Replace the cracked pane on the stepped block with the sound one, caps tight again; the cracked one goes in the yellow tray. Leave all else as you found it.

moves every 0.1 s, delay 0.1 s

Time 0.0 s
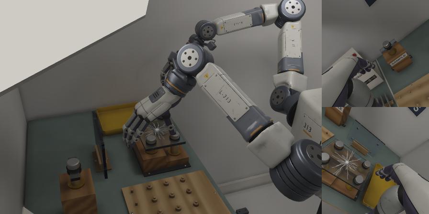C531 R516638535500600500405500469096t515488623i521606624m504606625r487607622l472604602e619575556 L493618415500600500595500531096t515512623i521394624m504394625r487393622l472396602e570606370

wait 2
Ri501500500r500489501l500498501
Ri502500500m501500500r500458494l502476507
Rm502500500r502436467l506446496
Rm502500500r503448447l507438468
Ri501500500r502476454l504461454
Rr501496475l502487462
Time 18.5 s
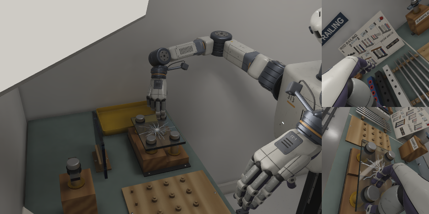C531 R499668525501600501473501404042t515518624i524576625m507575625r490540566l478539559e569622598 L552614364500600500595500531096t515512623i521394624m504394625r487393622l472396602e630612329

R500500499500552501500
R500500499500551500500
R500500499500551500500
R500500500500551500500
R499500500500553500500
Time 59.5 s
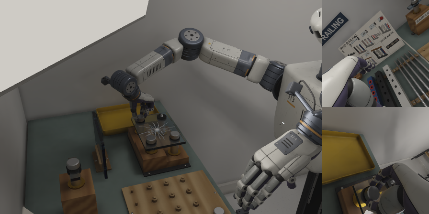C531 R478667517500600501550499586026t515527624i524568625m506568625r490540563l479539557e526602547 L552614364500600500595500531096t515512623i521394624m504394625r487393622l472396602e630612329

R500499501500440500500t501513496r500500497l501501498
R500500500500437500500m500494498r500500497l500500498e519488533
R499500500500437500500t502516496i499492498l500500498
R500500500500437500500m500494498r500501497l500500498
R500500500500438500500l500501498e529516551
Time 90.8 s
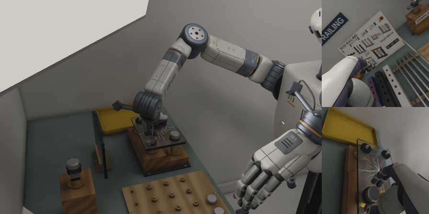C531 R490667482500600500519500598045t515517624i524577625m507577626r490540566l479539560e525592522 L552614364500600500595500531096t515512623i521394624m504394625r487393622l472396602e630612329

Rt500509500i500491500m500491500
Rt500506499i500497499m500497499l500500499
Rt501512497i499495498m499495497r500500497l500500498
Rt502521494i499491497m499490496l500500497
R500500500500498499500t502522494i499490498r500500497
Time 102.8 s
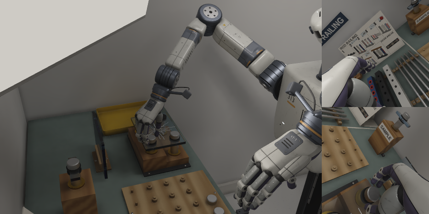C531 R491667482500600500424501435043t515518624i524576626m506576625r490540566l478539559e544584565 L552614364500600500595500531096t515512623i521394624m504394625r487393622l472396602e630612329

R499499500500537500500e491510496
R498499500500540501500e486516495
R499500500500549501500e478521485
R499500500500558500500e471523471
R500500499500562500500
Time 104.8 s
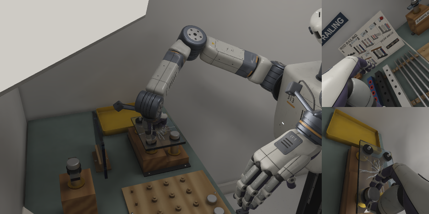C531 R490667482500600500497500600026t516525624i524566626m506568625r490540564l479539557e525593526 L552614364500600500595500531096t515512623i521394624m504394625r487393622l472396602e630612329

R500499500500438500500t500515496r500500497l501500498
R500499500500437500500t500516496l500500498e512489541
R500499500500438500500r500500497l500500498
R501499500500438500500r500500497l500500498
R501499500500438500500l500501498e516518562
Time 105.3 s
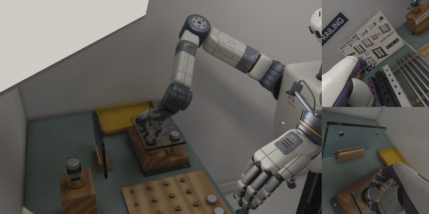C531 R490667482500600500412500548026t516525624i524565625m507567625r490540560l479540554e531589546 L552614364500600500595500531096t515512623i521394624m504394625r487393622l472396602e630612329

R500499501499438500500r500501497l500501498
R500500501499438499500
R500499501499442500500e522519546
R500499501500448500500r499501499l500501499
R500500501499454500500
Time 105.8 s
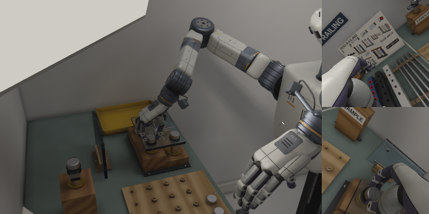C531 R491667482500600501411501454026t516525624i524566625m507567625r490541557l478541552e540599570 L552614364500600500595500531096t515512623i521394624m504394625r487393622l472396602e630612329

R499500501499457500500
R499499501499459499500r500502499e502521511
R499499501499460499500e497529507
R499499501499458499500e492538502
R499499501500455499500e487540494
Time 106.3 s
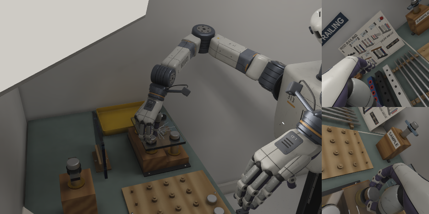C531 R491667482499600501461500408026t516525624i524566625m507567625r490543556l478541551e540610575 L552614364500600500595500531096t515512623i521394624m504394625r487393622l472396602e630612329

R499499501500451499500e482535484
R499500501500445499500
R499500500500440498500
R499499500500438498500
R499499500500437498500e471502445
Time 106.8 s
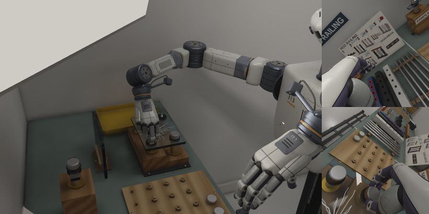C531 R491667482499600500558501418026t517526624i525566625m507567625r490543556l478541551e530622561 L552614364500600500595500531096t515512623i521394624m504394625r487393622l472396602e630612329

R499500500500437498500e476495444
R499499500501437499500t498516496
R499499500501437499500e484491445
R499500499501437499500e490479449
R499499499501436499500e495463452
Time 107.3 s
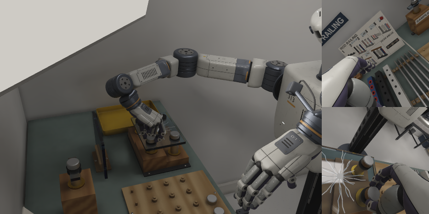C531 R490667482499600499600501508026t516526624i525566625m507568625r490543556l478541551e521618537 L552614364500600500595500531096t515512623i521394624m504394625r487393622l472396602e630612329

R499499499501443499500t499510497i499494498m500494498e500461461
R499499499501463499500t500502500i500499500m500499500
R500499500501490499500t500498500i500501500m500501500e501488490
R500500500501523500500t500496500i500503500m500503500
R500500500501547500500t500494500i500507500m500506500r500499501l500500501
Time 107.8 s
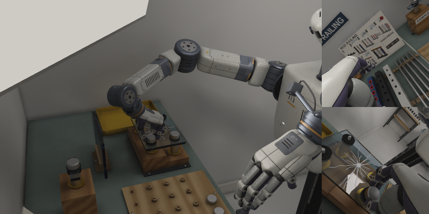C531 R490666482500600500592500539031t516524624i525568625m507570626r490543556l478541551e521607528 L552614364500600500595500531096t515512623i521394624m504394625r487393622l472396602e630612329

R500500500500560500500t499493500i499509500m500507500r500498504e504505534
R500499500500563499500t499496500i499506500m500505500r500499503l501498505
R500499500499564500500m499502500r500499507l500499503e513495550
R501500500499564500500r500499505l501497504
R501499501499564500500i500499500r500500504l501498503e523492557
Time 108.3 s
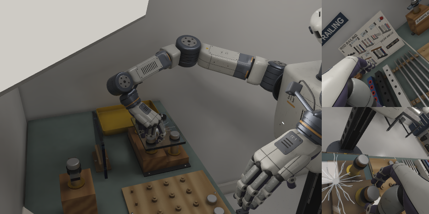C531 R490667482499600501582501442043t515518624i524576625m506576626r490541563l478540555e525607548 L552614364500600500595500531096t515512623i521394624m504394625r487393622l472396602e630612329

R501500501499564499500r500500502
R500500500499563500500r500500502l500500502
R501500500499561500500
R501499499499556500500
R501499499499551500500l500501501
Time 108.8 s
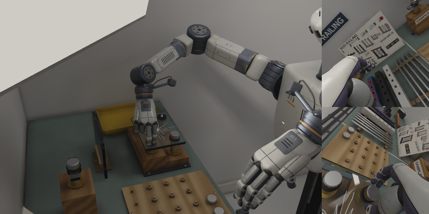C531 R490666482500600501486501401043t515518624i524575625m506576626r490541565l479538559e538603569 L552614364500600500595500531096t515512623i521394624m504394625r487393622l472396602e630612329

R501500499500545500500
R501499499500540500500
R500499500500536500500
R500500500500535500500e505480493
R500501500500536500500e499496495
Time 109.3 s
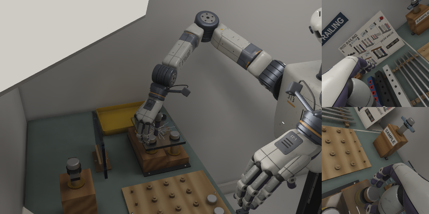C531 R491666482501600501430501428043t515518624i524575625m506576626r490541565l478539559e543591569 L552614364500600500595500531096t515512623i521394624m504394625r487393622l472396602e630612329

R500501500500539500500e493509497
R499499500500541501500e487514493
R499499500500547501500e482512483
R499500499500555500500
R499500499500561500500
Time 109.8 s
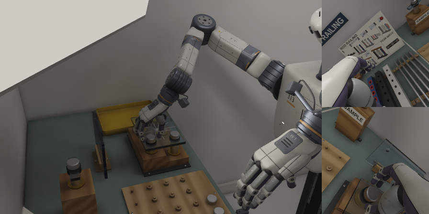C531 R491666483501600500401501487043t515518624i524575625m506576626r490541565l478539559e537595563 L552614365500600500595500531096t515512623i521394624m504394625r487393622l472396602e630612329

R499500499501564500500e477484443
R500500499501564500500
R500500500501564500500e482494442
R500501500501563500500e486498447
R500501500501563499500t500502500i500497500m500497500e490500451
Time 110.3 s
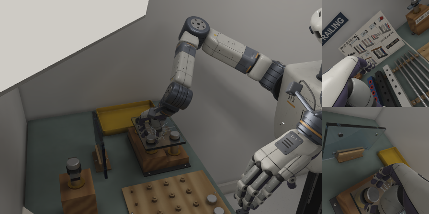C531 R490666482500600500439500579043t515518624i524575625m506576626r490541565l478539559e528591537 L552614364500600500595500531096t515512623i521394624m504394625r487393622l472396602e630612329

R500500499500564499500t500508500i500492500m500491500
R500499499500563500500t500506500i500497500m500497499
R500500500500546500500i500494500m500494499
R500501501500523500500t500504500i500495500m500494500
R501500501500506500500m500495500
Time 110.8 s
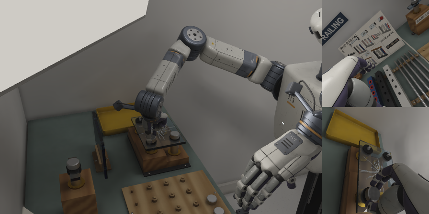C531 R490666482500600500518500598029t515524625i524567626m506568626r490541565l478539559e524595525 L552614364500600500595500531096t515512623i521394624m504394625r487393622l472396602e630612329

Rt500502500i500499500m501500500
R500500499t501509498i499497499m500498498r500500499l501500499
R500500499500493500500t501514496i499495498m500496497r500500497l501500497e502495500
R500500500500472500500t501512497m500495498
R500499501500451500500t501512497i499492498m500493498r500500497
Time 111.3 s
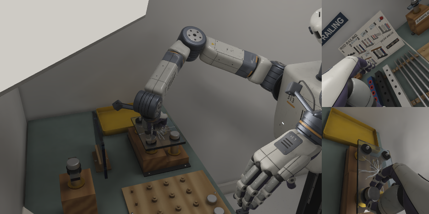C531 R490667482500600500506500600027t516526624i524567625m506568625r490541563l479539557e525594525 L552614364500600500595500531096t515512623i521394624m504394625r487393622l472396602e630612329

R500499501500440500500r500500497l501500498e509485530
R500499501500438500500t500513497l501500498
R500499500500438500500t500516496i499492498m500493498r500500497l500500498e513490543
R500499500500438500500t500518495i499492498r500500497l500500498
R500499500500438500500l500500498
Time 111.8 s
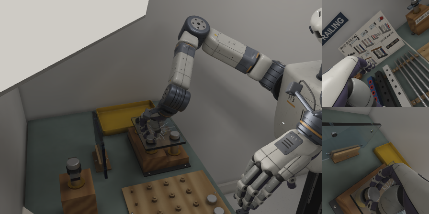C531 R490666482500600500413500549026t516525624i524566625m506567625r490540559l479539554e530589543 L552614364500600500595500531096t515512623i521394624m504394625r487393622l472396602e630612329

R500500500499437500500r500501498l500501498e518521563
R500499501499437500500
R500499501499439500500
R499499501500445500500r499501499l500501499
R499499500500451500500e515515528
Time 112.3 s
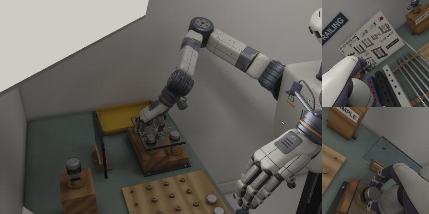C531 R491666482500600501408501462026t516526624i524566625m506567625r490541557l479540552e539599569 L552614364500600500595500531096t515512623i521394624m504394625r487393622l472396602e630612329

R499500501499456499500
R499499501499458499500i498491498r500501499l500501499
R499499500499459499500e500520508
R499499500499459500500e495530504
R498499500499457499500e490534498
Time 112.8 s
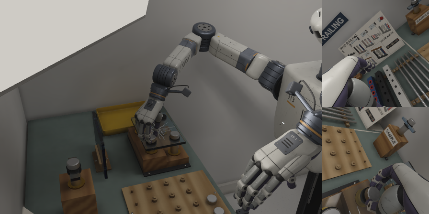C531 R491666482499600501455501411026t516526624i524566626m506567625r490543556l478542551e541608575 L552614364500600500595500531096t515512623i521394624m504394625r487393622l472396602e630612329

R498499500499453499500
R499500500500448498500
R499500500500442499500t498517495e475511467
R499499500500439499500
R499499500500437499500
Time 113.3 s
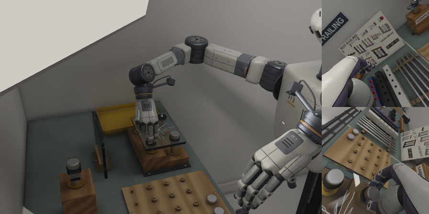C531 R491666482499600500540501408026t516526624i524567626m506568625r490543556l478542551e531617564 L552614364500600500595500531096t515512623i521394624m504394625r487393622l472396602e630612329

R499499499500437498500e473503444
R499500499501436498500
R499499499501436499500e481497442
R499499499501437499500e487490446
R500499499501438499500e492478451
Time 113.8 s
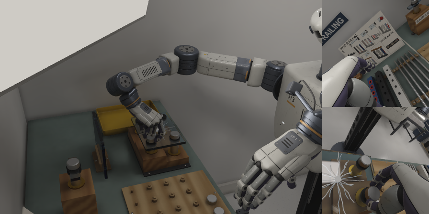C531 R490666482499600499599501488026t515526624i524567626m506568625r490543556l478542551e521617539 L552614364500600500595500531096t515512623i521394624m504394625r487393622l472396602e630612329

R500499499501438499500t499514496i499491497e498467456
R500499499501452500500t500506499i500496499m500496499e501470470
R500499499501474500500t501500500i500501500m500501500
R500499500501507500500t500498500i500503500m500503500
R500500500501537499500t500496500i499505500m500505500e501503512
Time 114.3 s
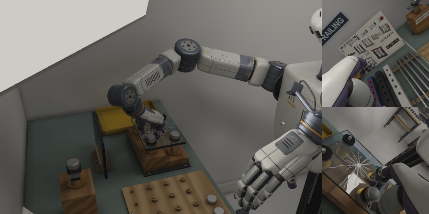C531 R490666482500600500589500545030t516524624i524569626m506570625r490543556l478542551e521607527 L552614364500600500595500531096t515512623i521394624m504394625r487393622l472396602e630612329

R500500500500556499500t499493500i499509500m500508500r500498502l500499501
R500500500500562500500t500493500m500505500r500498506l501498505e506501538
R501499500500564500500t500496500i500504500r500500505l500498504
R501499501500564500500t500499500r500499503l501498504e516495554
R501499500499564500500i500499500r500500502l500499504
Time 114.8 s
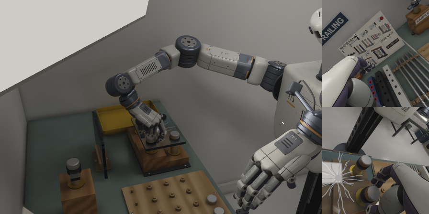C531 R490666482500600501587501451044t515518624i524577626m506576625r490541561l478539555e524608545 L552614364500600500595500531096t515512623i521394624m504394625r487393622l472396602e630612329

R500500500499563500500r500500502
R500500500499564500500r500500502l500501503
R500499500499564500500r500500502l501500502
R501499499499559500500r500500502
R502499499499551500500r500500502e523481524
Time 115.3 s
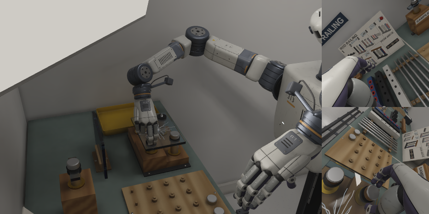C531 R490666482500600501495501400043t515518624i523576626m506576625r490541565l479539560e536605568 L552614364500600500595500531096t515512623i521394624m504394625r487393622l472396602e630612329

R501499499499545500500
R500499499499541501500
R500500499499537501500
R501500500500535500500e507472492
R501500500500535499500e502484492
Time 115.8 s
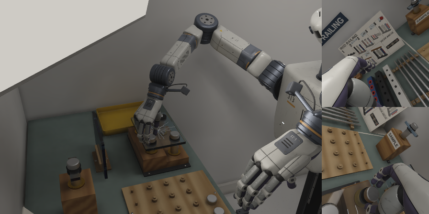C531 R490666482500600500441500419043t515518624i523576626m506576625r490541565l479539560e543592570 L552614364500600500595500531096t515512623i521394624m504394625r487393622l472396602e630612329

R501500500500537499500e497498494
R499500500500540500500e491510495
R498500500500542501500e486514491
R498500500500549501500e480509477
R500500499500557500500
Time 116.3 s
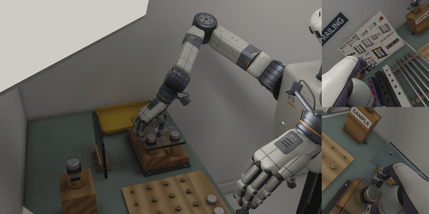C531 R490666483500600500401500483043t515518624i523576626m506576625r490541565l479539560e539595566 L552614365500600500595500531096t515512623i521394624m504394625r487393622l472396602e630612329

R500499499500562500500
R500499499501564500500e478484441
R500500500501564500500
R500500500501564500500
R500501500501564499500e487499447
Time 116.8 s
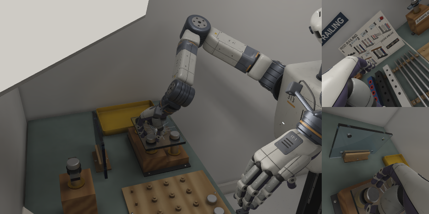C531 R490666482499600500436500577043t515518624i523576626m506576625r490541565l479539560e529591541 L552614364500600500595500531096t515512623i521394624m504394625r487393622l472396602e630612329

R500501500500563499500t500506500i500493500m500494500
R500500499500563500500t500501500i500498500m500499500e492506460
R501500499500559500500t500507499i500496499m500497499r500500499l500500499
R500500500501540499500t500504500i500493500m500495500r500500501l500501500
R500500500500518499500i500494500m500495500
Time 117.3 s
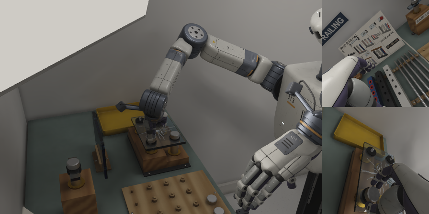C531 R490666482500600501517499598031t515524624i523569626m506570625r490541565l479539559e525594524 L552614364500600500595500531096t515512623i521394624m504394625r487393622l472396602e630612329

Rt500502500i500495500m500496500
Rt500499500m500498500
R500500500500500500500t501506499i500495499m500497499r500500499l500500499
R500500500500488500500t501513497i499492498m500495498r500500497l500500497
R500500500500466500500t501518495i499490497m500493497e505489512
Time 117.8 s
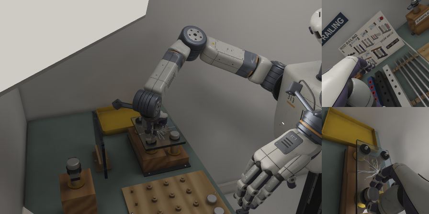C531 R490666482500600500515500599028t515524624i524567626m506568625r490541565l479540559e525594524 L552614364500600500595500531096t515512623i521394624m504394625r487393622l472396602e630612329

R500500500500446500500t501516496r500500497
R500499500500438500500t501516496m500493498r500500497l501501498
R500499500500437500500t501513497i499492498m500494499l501501498e512489540
R500499500499437500500t501515496i498491498m500494498r500500497l501501498
R500499500500437500500t501516496m500494498r500500497l500500498e516498552
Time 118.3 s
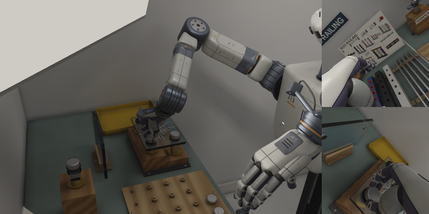C531 R490666482501600500420500561026t516525624i524566625m506567625r490541560l479541555e529589540 L552614364500600500595500531096t515512623i521394624m504394625r487393622l472396602e630612329

R500500500500437500500l500500498
R500500500500437500500r500501497l500500498e518523562
R500500501499437500500
R500500501499440500500t500516496l500501498
R500500501499447500500t499515497i499492498r499501498e519517536
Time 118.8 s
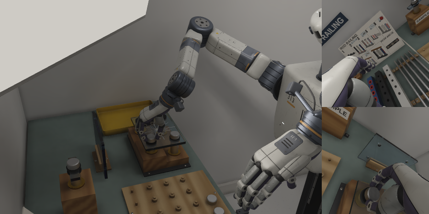C531 R491666482500600500404500472026t516525624i524566626m506567625r490541557l479541552e538598567 L552614364500600500595500531096t515512623i521394624m504394625r487393622l472396602e630612329

R500500501500453500500t499516496i499490497
R499500501500455500500r499501499
R499500500499457500500e502521511
R498500500499458499500m500493498r500501500e496529506
R498500501499457499500e491535500
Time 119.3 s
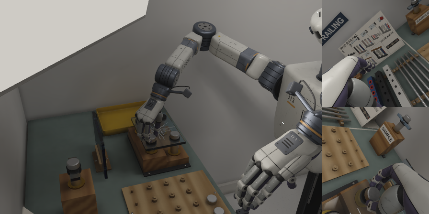C531 R491666482499600501449500414026t515525624i524566625m506567625r490542556l478542551e541607575 L552614364500600500595500530096t515512623i521394624m504394625r487393622l472396602e630612329

R498500500500455499500e486538492
R499500500500451499500e481537483
R499500500500445499500
R499500500500440498500
R499500500500438498500
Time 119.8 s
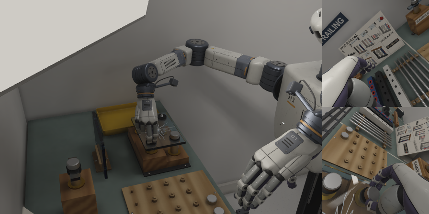C531 R491666482499600501530501405026t516526624i524566626m506567625r490543556l478542551e532621566 L552614364500600500595500531096t515512623i521394624m504394625r487393622l472396602e630612329

R499500500500436498500e472501446
R499500500500436498500
R499500499501436499500e478493440
R500500499501437499500e483487443
R500499499501436499500e489474447
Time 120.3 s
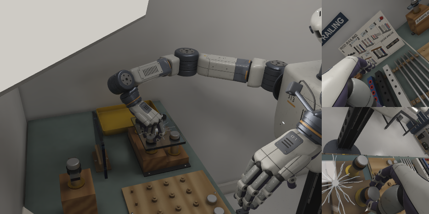C531 R490666482499600499597501478026t515526624i524566626m506568625r490543556l478542551e522620541 L552614364500600500595500531096t515512623i521394624m504394625r487393622l472396602e630612329

R500499499501437499500e495461452
R500499499501442499500e501459461
R500497499502462499500
R500495499e503485488
hold
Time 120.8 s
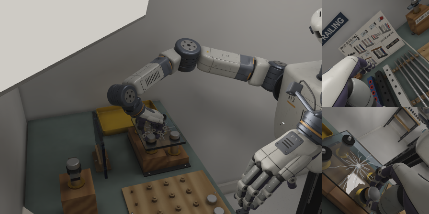C531 R490665482500600500586500551026t515526624i524566625m506568625r490543556l478542551e521606526 L552614364500600500595500531096t515512623i521394624m504394625r487393622l472396602e630612329

R500498500500500500500t500510497i498493498m500495498
hold
hold
R500499500t501511498
hold
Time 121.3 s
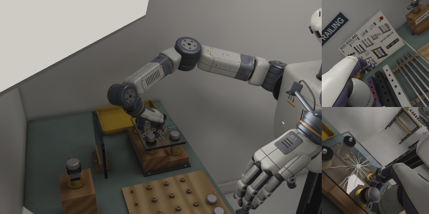C531 R490665482500600500586500551027t514525624i523566625m506567625r490543556l478542551e521605526 L552614364500600500595500531096t515512623i521394624m504394625r487393622l472396602e630612329

hold
R500499500
hold
R500499500
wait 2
R500492500t502512498e502492498
R501485500500501500500e504484497
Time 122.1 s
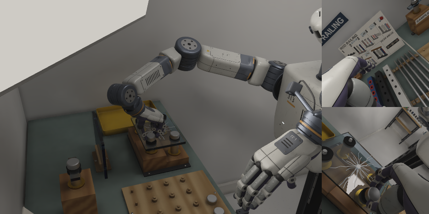C531 R490664482500600500586500551027t514525624i523566625m506567625r490543556l478542551e522604526 L552614364500600500595500531096t515512623i521394624m504394625r487393622l472396602e630612329

R501481499500506500500e504485498
R503485498500514500500t502513497e503492504
R503491498500531500500t502515496i499492498m500495498e501498511
R502496498500546500500t502516495m500494498e502500522
R502498499500556500500t502517495i499491498m500493498e504500533
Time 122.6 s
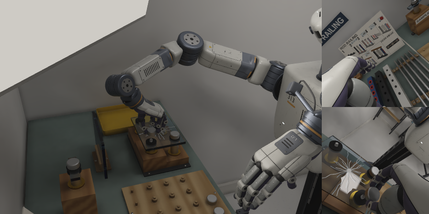C531 R491658481500600500598500518026t515525624i524566625m506567625r490543556l478542551e523600529 L552614364500600500595500531096t515512623i521394624m504394625r487393622l472396602e630612329

R504499498500558500500
R505499497500558500500t501516496e510511553
R505499497499558500500e514512557
R504500497499559500500
R504499498499558500500
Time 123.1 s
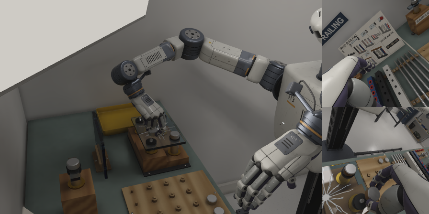C531 R493658480500600501571501429026t515526624i524566626m506568625r490543556l478542551e528603552 L552614364500600500595500531096t515512623i521394624m504394625r487393622l472396602e630612329

R505499497499558501500e527492547
R505499497499557501500e529485540
R505499496499554501500e528479530
R505499497499551500500e525474519
R504499497499546501500e521468507
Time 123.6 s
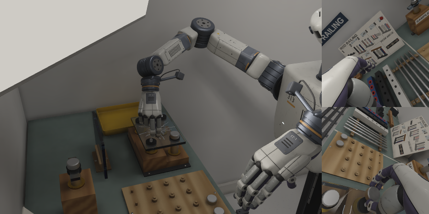C531 R495658479501600500479501402026t515526624i524566626m506568625r490543556l478542551e540596569 L552614364500600500595500531096t515512623i521394624m504394625r487393622l472396602e630612329

R504499497500541500500e518463497
R504499497500536500500e516457486
R505499496500532500500e513459481
R509499493500523500500e509470483
R517500488500514500500e503484488
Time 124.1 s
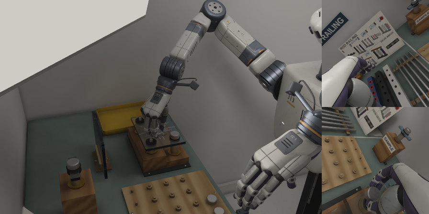C531 R497657477500600500436500423026t515526624i524566626m506568625r490543556l478542551e548578564 L552614364500600500595500531096t515512623i521394624m504394625r487393622l472396602e630612329

R526500481500510500500e498493489
R536499473500510500500e493497487
R543498467500511500500e487502483
R547500464500512500500e481506477
R548502464500513500500e478504467
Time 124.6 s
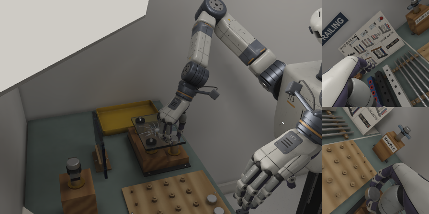C531 R514657465500600501424500436026t515526624i524566626m506568625r490543556l478542551e544577557 L552614364500600500595500531096t515512623i521394624m504394625r487393622l472396602e630612329

R546510465500514499500
R541523469499515499500
R534537474499515500500
R525549482500515500500
R515553489500513500500e478524444
